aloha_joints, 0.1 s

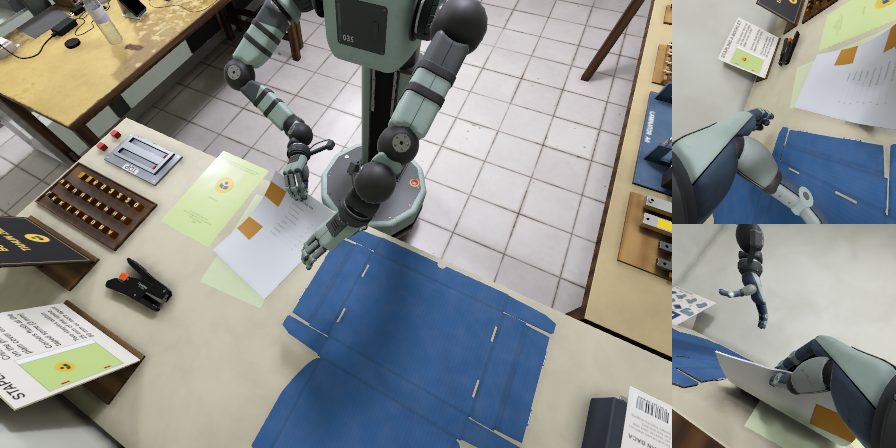R joints 57 26 73 101 -57 32 -113, 540 44 872, 62 58 -53, 64 1 76, 0, tips 11 34 105, 16 45 106, 4 45 106, -10 45 101. L joints 125 15 12 66 -4 -35 -42, 658 210 956, -6 6 -100, -82 57 8, 81, tips 13 31 89, 18 -110 90, 3 -111 91, -11 -111 88. Torso joints 685. Base. Camera 907 397 1606, -39 -28 -87, -48 87 -6
[2.177, 0.261, 0.210, 1.148, -0.067, -0.611, -0.728, 1.00, 0.013, 0.031, 0.089, 0.018, -0.110, 0.090, 0.003, -0.111, 0.091, -0.011, -0.111, 0.088, 0.992, 0.461, 1.275, 1.762, -0.990, 0.563, -1.976, 0.00, 0.011, 0.034, 0.105, 0.016, 0.045, 0.106, 0.004, 0.045, 0.106, -0.010, 0.045, 0.101, 0.685, 0.000, 0.000, 0.000]

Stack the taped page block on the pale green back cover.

[2.178, 0.261, 0.210, 1.148, -0.067, -0.612, -0.727, 1.00, 0.013, 0.030, 0.089, 0.018, -0.110, 0.090, 0.003, -0.111, 0.091, -0.011, -0.111, 0.088, 0.905, 0.416, 1.227, 1.680, -1.135, 0.436, -2.070, 0.00, 0.015, 0.057, 0.095, 0.016, 0.031, 0.100, 0.004, 0.038, 0.102, -0.010, 0.044, 0.101, 0.685, 0.000, 0.000, 0.000]
